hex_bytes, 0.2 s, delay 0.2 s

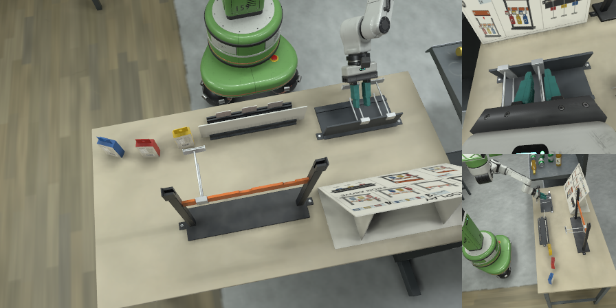R 371 993 578, 15 62 -77, -98 0 -18, 24. Base. Camera 1842, -4 92 38, 100 5 0

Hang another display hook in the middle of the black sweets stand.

7CE80789D800800800D27800800800
